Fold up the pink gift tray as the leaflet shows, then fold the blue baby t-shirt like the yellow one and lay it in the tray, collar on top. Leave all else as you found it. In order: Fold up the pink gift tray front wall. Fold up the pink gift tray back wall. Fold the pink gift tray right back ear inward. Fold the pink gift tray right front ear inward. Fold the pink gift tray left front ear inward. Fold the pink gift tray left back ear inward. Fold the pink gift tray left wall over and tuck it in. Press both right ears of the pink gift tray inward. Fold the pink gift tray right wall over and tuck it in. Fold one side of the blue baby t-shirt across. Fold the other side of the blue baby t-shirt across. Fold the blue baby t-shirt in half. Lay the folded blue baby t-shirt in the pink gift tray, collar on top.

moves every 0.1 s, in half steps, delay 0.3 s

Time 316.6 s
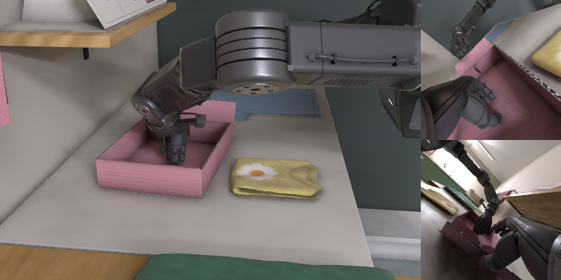C522 R489590531483581444477441422063t513514605i517589604m504590605r490590602l476588585e571563587 L478606480501600506487506401028t513481605i517440605m504440605r490440603l477438591e509534398

R491496463512496497500
R491496463512496497500
R489498464515498497500
R492498464516498495500
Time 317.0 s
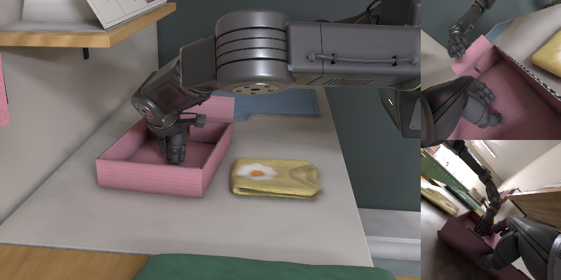C522 R488590526485584448478446419063t513514605i517589604m504590605r490590602l476588585e568563586 L478606480501600506487506401028t513481605i517440605m504440605r490440603l477438591e509534398

R491498466519498495500
R491500466522500494500e470476490
R491498466522500494500
R491498466524500495500
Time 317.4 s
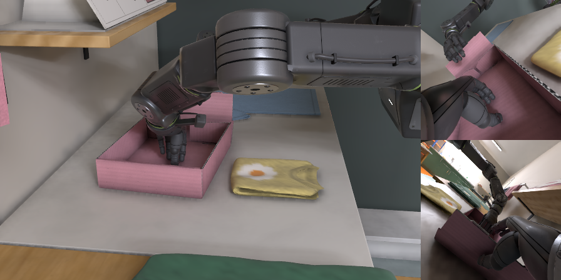C522 R486590520489590457478456413063t513514605i517589604m504590605r490590602l476588585e564561584 L478606480501600506487506401028t513481605i517440605m504440605r490440603l477438591e509534398

R491498468522500494500
R493500477517500498500
R497500488 Lt499501500
hold
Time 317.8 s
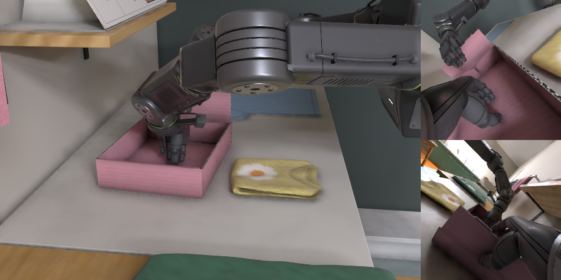C522 R485590515492594468476467409063t514514605i517589604m504590605r490590602l476588585e559557582 L478606480501600506487506401028t513481605i517440605m504440605r490440603l477438591e509534398

R500500497
hold
hold
R499500492501500498500
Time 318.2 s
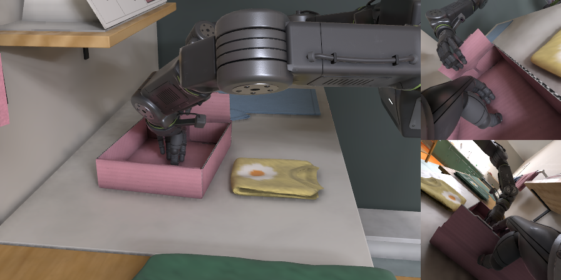C522 R485590514492596472476470407063t514514605i517589604m504590605r490590602l476588585e557556582 L478606480501600506487506401028t513481604i517440605m504440605r490440603l477438591e509534398

R497500488504500498500
R497500485505500496500
R497502485507500498500
R497502488
hold
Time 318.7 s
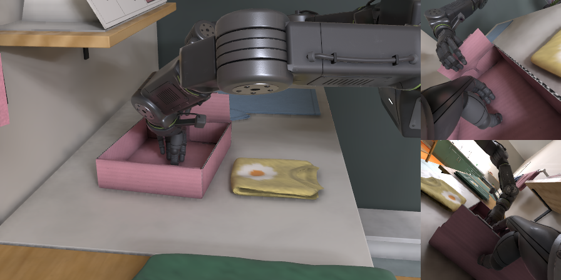C522 R485590513493596473476472407063t514514605i517589604m504590605r490590602l476588585e556555581 L478606480501600506487506401028t513481604i517440605m504440605r490440603l477438591e509534398

hold
hold
hold
R506494515488502503500t499505500i500495501m500495500r500495500l500498502
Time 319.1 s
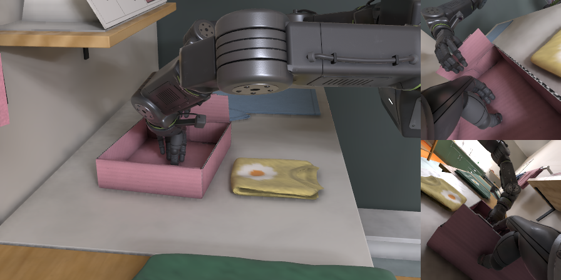C522 R484590512493597475476474406062t514515605i517589604m504590605r490590602l476588585e555555580 L478606480501600506487506401028t513481604i517440605m504440605r490440603l477438591e509534398

R513488530478502506500i500489501m500489500r500489500l500494504
R516486545471502508500i500489501m500488500r500489500l500492504
R515486549471502508500t500507499i500492500m500493500r500494500
R514488551471504508500t500486499i500495500m500493500r500494500l500495502
R514488551474504508500t500483499l500496502
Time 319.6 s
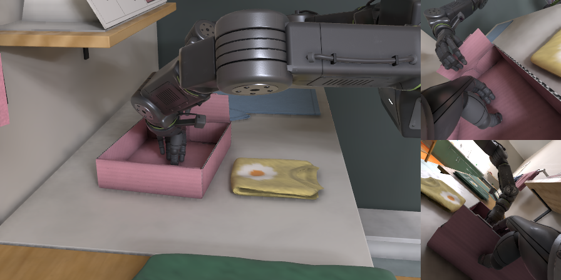C522 R485589515491594468476467409053t513516605i517581606m504582605r490582602l476584588e560557583 L478606480501600506487506401028t513481604i517440605m504440605r490440603l477438591e509534398

R514488551475504506500t500481499e539508517
R513490552478502506500t500489498l501497501e533504515
R513494552482502504500t500499500
R513496552485500503500t500505501 Lt499502501
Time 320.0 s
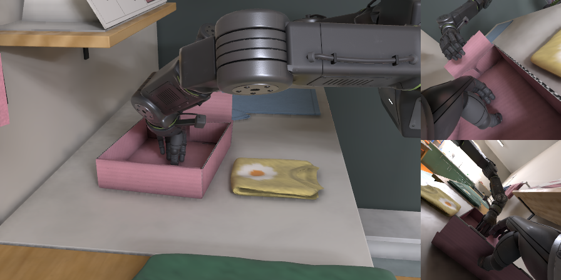C522 R488586523486588454476452416057t513505604i517574606m504574605r490575602l476578591e568560587 L478606480501600506487506401028t513481604i517440605m504440605r490440603l477438591e509534398

R513500552488500503500
R513502552488500503500
R514504554490500503500t500502500
R514504554492500501500
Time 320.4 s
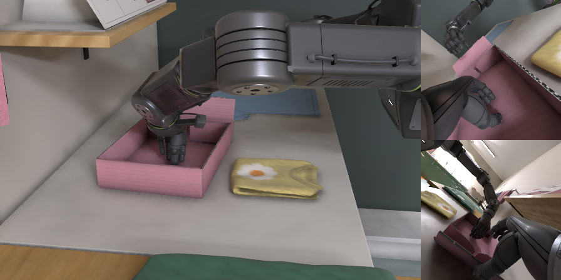C522 R490585531483582445477442422060t512502604i517574606m504574605r490575602l477576591e572560589 L478606480501600506487506401028t513481604i517440605m504440605r490440603l477438591e509534398

R516510555493500502500
R514512554494500501500
R513520542
R509528532497500500500
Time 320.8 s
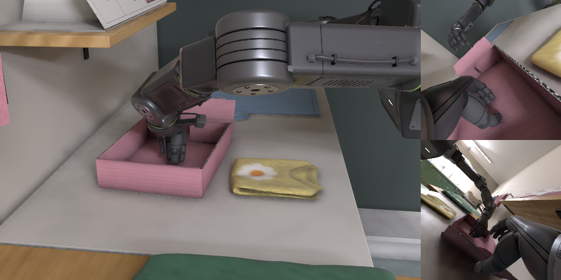C522 R492585540482578440478438425057t513505605i517574606m504574605r490575602l477576591e576561590 L478606480501600506487506401028t513481604i517440605m504440605r490440603l477438591e509534398

R505540519
R503548510e495514494
R502538504e494508495
R500522500
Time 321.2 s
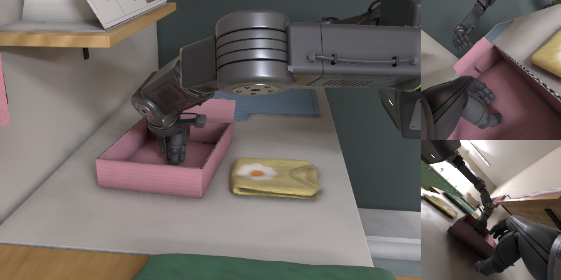C522 R494589548481576438478435427057t513505605i517574606m504574605r490575602l477576591e577562590 L478606480501600506487506401028t513481604i517440605m504440605r490440603l477438591e509534398

hold
hold
hold
hold
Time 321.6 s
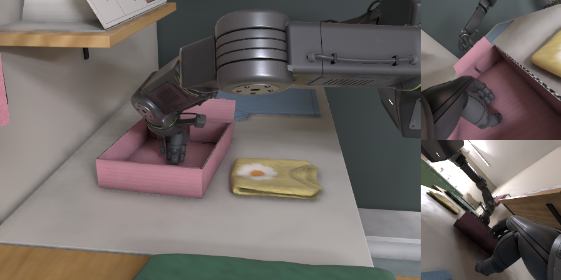C522 R494595549481576438478435427057t513505605i517574606m504574605r490575602l477576591e577563589 L478606480501600506487506401028t513481604i517440605m504440605r490440603l477438591e509534398

hold
hold
R498500499
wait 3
R500506490
R500510480
R499508472
R496500469
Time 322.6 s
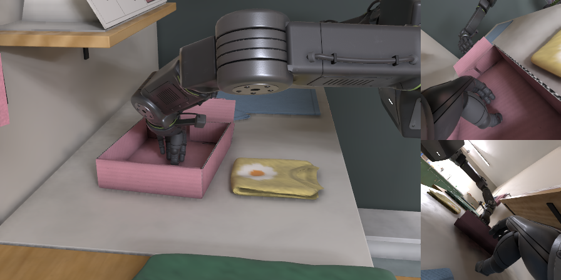C522 R494595548481576438478435427057t513505605i517574606m504574605r490575602l477576591e577564589 L478606480501600506487506401028t513481605i517440605m504440605r490440603l477438591e509534398

R493490470499500502500
R491486468497500500500e495514494
R493484467497500500500e493518492
R493486467497498500500e494520491
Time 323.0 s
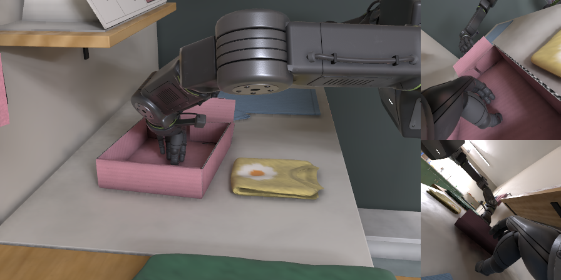C522 R494596545481576438478435427056t513505605i517574606m504573605r490575602l477576591e576564589 L478606480501600506487506401028t513481605i517440605m504440605r490440603l477438591e509534398

R491486468497498500500
R493486470497498500500
R492480471 Lt500501501
R492480471496498502500e492514491
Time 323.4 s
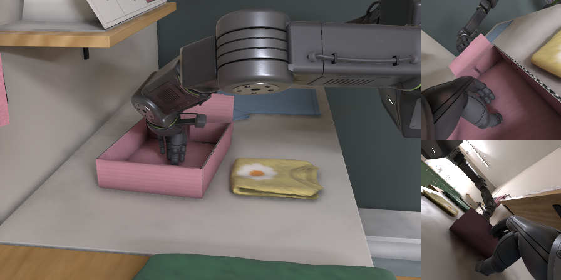C522 R493593540481575436479433428057t513505605i517574606m503574605r490575602l477576591e576567588 L478606480501600506487506401028t512481605i517440605m504440605r490440603l477438591e509534398

R492480471e490518490
R492484471494498501500e490520487
R493486470m499501501 Lt499502500
R493490470494498501500
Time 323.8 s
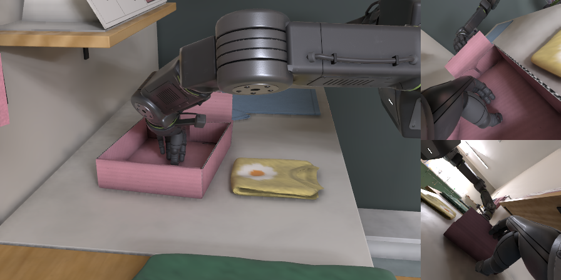C522 R491590535481573435480432429056t513505605i517574606m504573605r490575602l477576591e574569586 L478606480501600506487506401028t513481605i517440605m504440605r490440603l477438591e509534398

R491490468
R490492467494498501500m500502500
R490492467496498502500
R491494466496498502500
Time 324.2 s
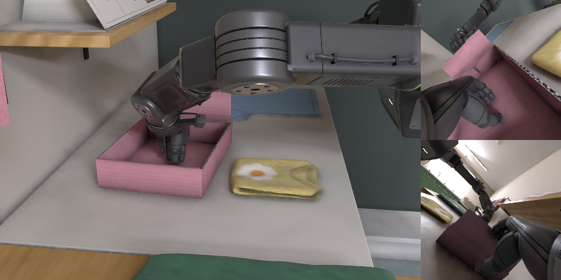C522 R490588531481571433481430431056t513505605i517574606m503573606r490575602l477576591e573571585 L478606480501600506487506401028t513481604i517440605m504440605r490440603l477438591e509534398

R491498466e487520485
R491500466m501501499e488522483
R492502464
R492502464
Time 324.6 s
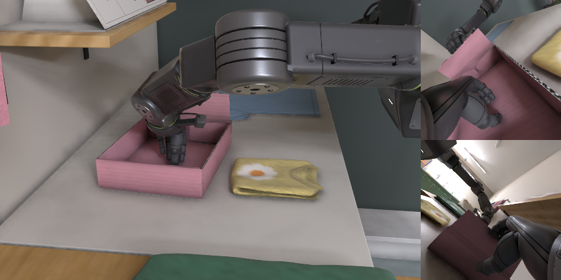C522 R488586525482570431483428433056t513505605i517573606m503574606r490575602l477576591e570573583 L478606480501600506487506401028t513481604i517440605m504440605r490440603l477438591e509534398

R491506466i501502499m500499500
R491508466
R491512468503500500500 Lt499501501
R493516470506500499500i500504500
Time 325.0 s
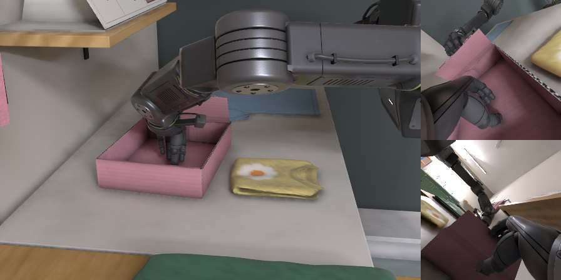C522 R487587520482569430483428433056t513505605i517571606m504575605r490575602l477576591e568575581 L478606480501600506487506401028t513481604i517440605m504440605r490440603l477438591e509534398

R495518474511500496500
R494516478516500495500i500503500m499501501
R495516484522500494500i500501500 Lt500501500
R497516485525500494500i500499500m499501501
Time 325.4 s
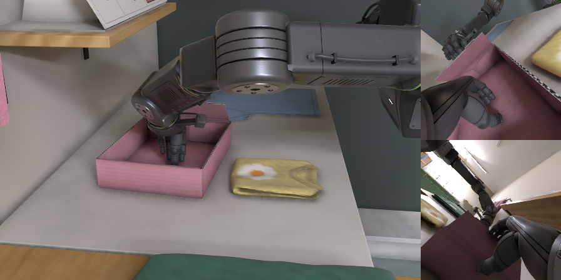C522 R486588515482570431483429432056t513505605i518574605m504573605r490575602l477576591e566576579 L478606480501600506487506401028t512481605i517440605m504440605r490440603l477438591e509534398

R495518486525500494500
R497518488522500494500
R496512492516500495500i500499500
hold
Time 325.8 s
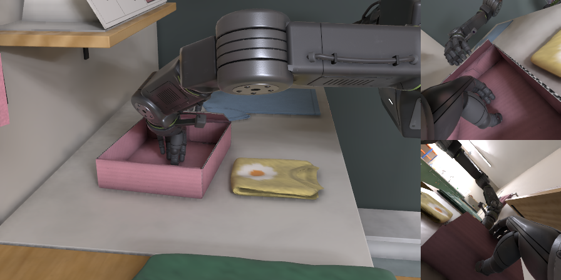C522 R485591513484578440481438424057t513505605i518575605m503574605r490575602l477576591e564574579 L478606480501600506487506401028t513481604i517440605m504440605r490440603l477438591e509534398

Lt500501501
hold
hold
R498506499503500500500t500505500i500493501m500495500r500495500l500494500
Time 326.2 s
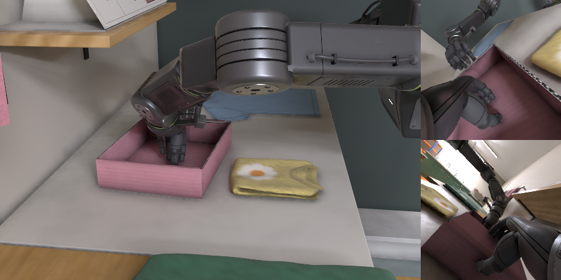C522 R485593512486583447479445419057t513505605i518574605m503574605r490575602l477576591e562572579 L478606480501600506487506401028t513481604i517440605m504440605r490440603l477438591e509534398

R497508500506500499500
R497512500508500499500i500494500r500495500l499495500
R499512502510500497500t500504500i500496500m500495500r500495500l499496500
R500514503510500497500t500504500i500496500m500495500r500495500
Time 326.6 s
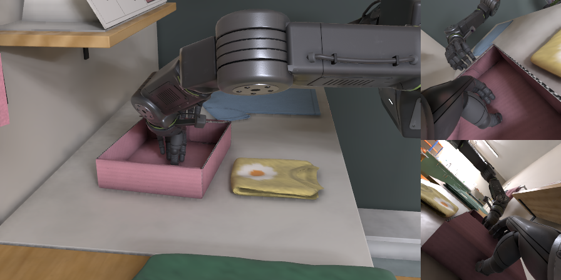C522 R485594512487584448479446418051t513508605i518570606m503573606r490571602l478570592e562572579 L478606480501600506487506401028t513480604i517440605m504440605r490440603l477438591e509534398

R500512503510500497500t500504500i500496500m500495500
R500512503510500497500t500499500m500495500
R500512503510500497500m500495500
Rm500495500
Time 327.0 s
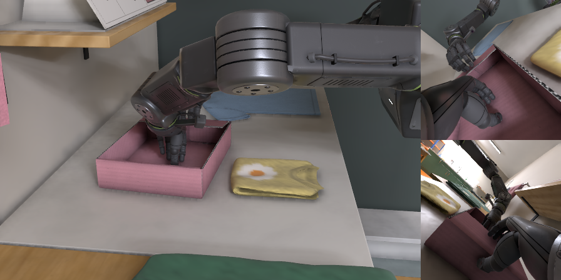C522 R485595512488587451479450416046t513511605i518568606m503571606r490566602l477567592e562571579 L478606480501600506487506401027t513480604i517440605m504440605r490440603l477438591e509534398

Rt500509499i499496499m500498499r500498500l500498500
hold
hold
Ri500495500m500497500r500498500l500498500
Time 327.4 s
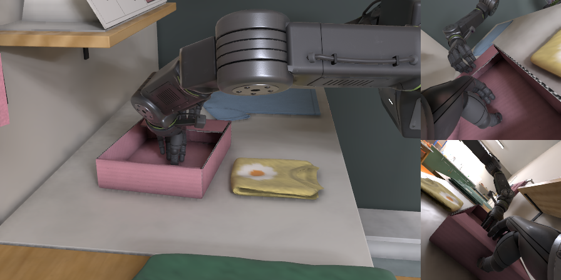C522 R485597513488589455478454414045t513510605i518566606m503568606r490565602l477567592e561571579 L478606480501600506487506401027t513480604i517440605m504440605r490440603l477438591e509534398

hold
R500502497506500499500m500497500
R499504494511500498500t500507499l500499500
R499506492516500495500t500508499i500495499r500498499l500499500e484478501 Lt499502500
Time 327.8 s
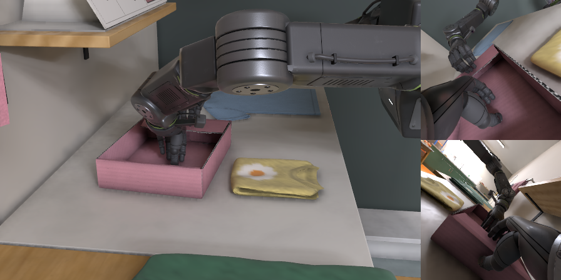C522 R485597513489589456478454414041t513514604i517566605m503568605r490564603l477564592e561571579 L478606480501600506487506401028t513481604i517440605m504440605r490440603l477438591e509534398

R498510493519500495500
R498512496522500494500
R498512499522500494500
R500514500522500494500t501505500m500498500l500499500
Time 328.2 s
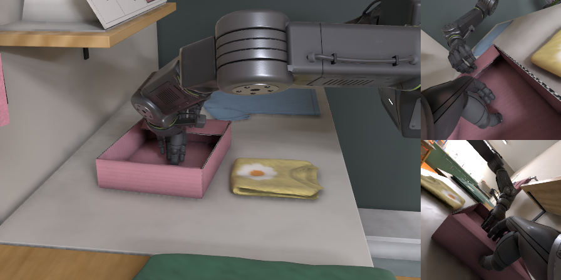C522 R485598512490592462477461411038t512515604i518564605m503567605r490562602l477563592e559568579 L478606480501600506487506401028t513481604i517440605m504440605r490440603l477438591e509534398

R500516497522500494500 Lt500501501
R500516497522500494500
R499516494522500494500
R499514494522500494500
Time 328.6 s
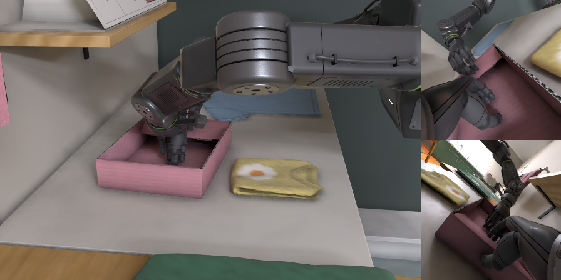C522 R485599513493596474476473407034t513518604i518563605m503566605r490562601l477562592e557565579 L478606480501600506487506401028t512481604i517440605m504440605r490440603l477438591e509534398

R499516494522500494500
R498512496519500495500 Lt500501501
hold
Rt500503500
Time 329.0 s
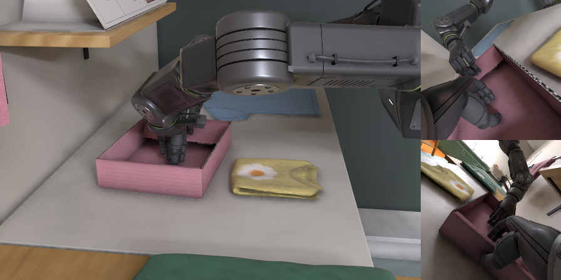C522 R485601513496599484476484404032t513518604i518562604m503565605r490561601l477562592e554563577 L478606480501600506487506401028t512481604i517440605m504440605r490440603l477438591e509534398

hold
hold
R500512500t499503499
R500516500
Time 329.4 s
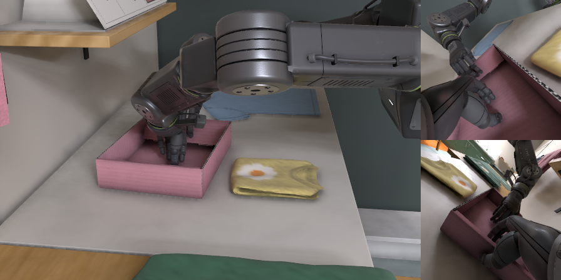C522 R485601512497600491475491404033t513518604i518562604m503565605r490561601l477562592e553562577 L478606480501600506487506401027t512480604i517440605m504440605r490440603l477438591e509534398

R502520501
R500520503 Lt500502501
R502518504
R501514506t500505499i500496500m500498499l500498500
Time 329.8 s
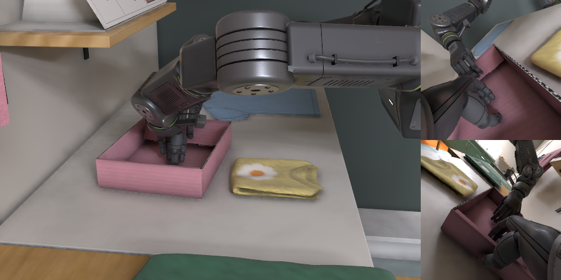C522 R485603513498600491475491404032t512518604i518562604m503564605r490561601l477562592e553563576 L478606480501600506487506401027t513480604i517440605m504440605r490440603l477438591e509534398

R502508507497502500500m500498500
R502502507493502502500i500495500l500498500
R502498507488500503500t501505500i500495500m500498500r500499500 Lt500503501
R503496510485500503500t501505499i500494499r500498500l500499500
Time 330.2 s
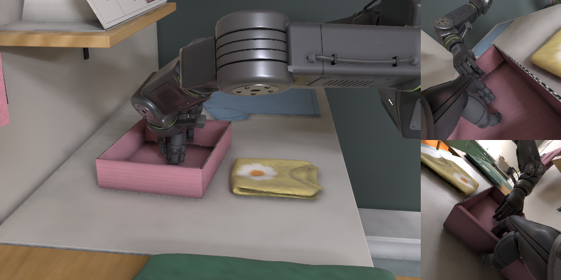C522 R485605513497600491475490404029t512521603i518561605m503563605r490561601l477561592e553563577 L478606480501600506487506401027t513480605i517440605m504440605r490440603l477438591e509534398

R503494510484500505500t501507499i500492499m500497499l500498500
R503496510484500505500t501508498i500490498m500496499r500497500
R503496510482500504500t501508498i500490498
R501498508482500504500t501509498i499489498m500496500r500496500l500498500
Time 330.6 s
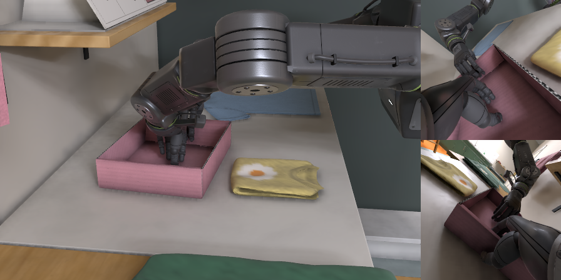C522 R485604514495598482475482405024t513524603i518561605m503562605r490561602l477559592e556565578 L478606480501600506487506401027t513480605i517440605m504440605r490440603l477438591e509534398

R502498507484500505500t501509498i499489498m500496500r500496499 Lt500504500
R502498507486500505500t501510497i499488497m500496499r500495499l500498500
R501498506490500503500t501512497i500487497m500495499r500495499l500499500
R501498506t501513496i500486496m500494498
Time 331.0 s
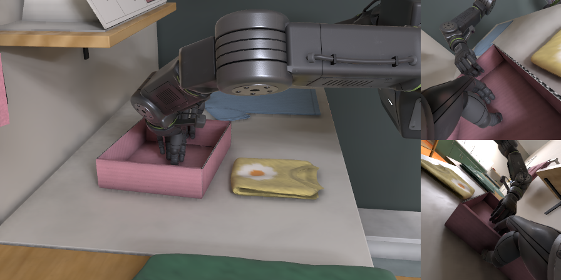C522 R485604515493596474476473407019t513527603i518558605m503559605r490559602l477558592e559567579 L478606480501600506487506401027t513480605i517440605m504440605r490440603l477438591e509534398

Rt502514496i499485496r500495499l501498500
Rt502515495i499484495m501493498r500494499
Rt502517494i499483495 Lt499504501
Rt502518493i499483494l500498500
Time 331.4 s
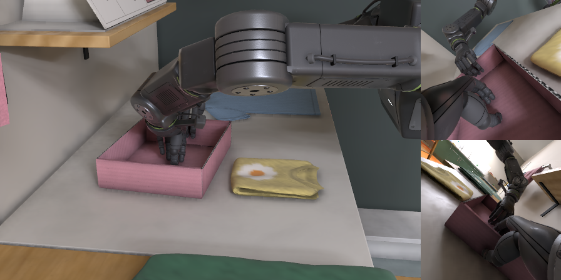C522 R485604515492595470477469408017t513527603i518557606m503558605r489557602l477557592e559568579 L478606480501600506487506401027t513480604i517440605m504440605r490440603l477438591e509534398

Rt502519493i499482494m500493498r501493498
Rt502521492
Rt503522491i499481493m500492497l500498499 Lt499505502
hold
R500500503497502500500t503524490i499480493m500491497
R500498503494502501500t503525489i500479492r500493498
R500496503492502501500
R499494502490502503500t504527488i500478492m501491497 Lt499506501
R499494502490502503500t504528487i500478491r501492498
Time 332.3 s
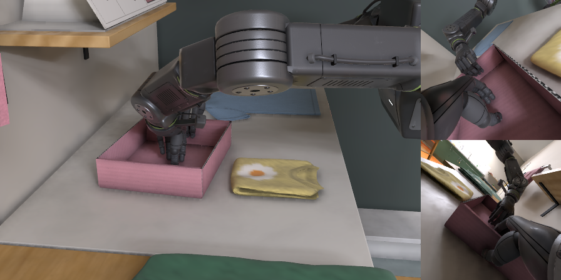C522 R486604515492595470477469408017t512527603i517556606m503557605r490557602l476557591e560568579 L478606480501600506487506401027t513480605i517440605m504440605r490440603l477438591e509534398

R500492503490502503500t504529486m501491496
R500492503490502503500t504531485i499478491m500491496 Lt499506501
R500492503489500504500
R500492503490500503500t504533483i496477490m500490496r500492497
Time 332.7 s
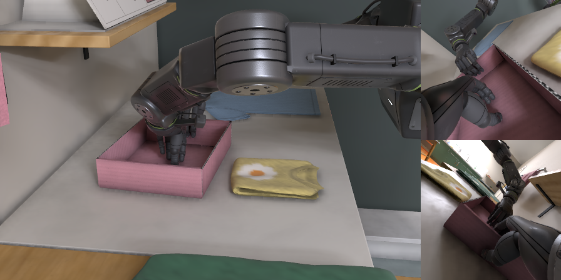C522 R485603515491593465477464410016t513527604i520555606m504556605r490556602l477556591e560569579 L478606480501600506487506401027t513480605i517440605m504440605r490440603l477438591e509534398

hold
R500494503 Lt498507501
R500494503 Lt498507500
hold
